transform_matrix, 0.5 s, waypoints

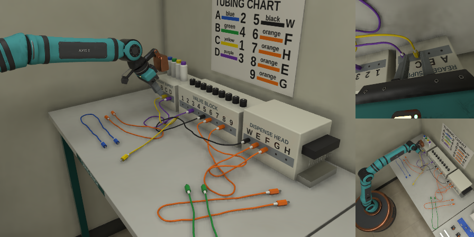R 983 -51 937, 51 -10 -85, 19 98 0, 27. Camera 196 -1045 1384, 61 68 -42, 73 -68 -3
matrix: -0.839 0.188 0.511 0.983 0.162 0.982 -0.096 -0.051 -0.520 0.003 -0.854 0.937; gripper: 0.027

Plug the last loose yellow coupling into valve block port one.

matrix: -0.587 0.734 0.342 0.896 0.636 0.679 -0.366 -0.098 -0.501 0.003 -0.865 0.965
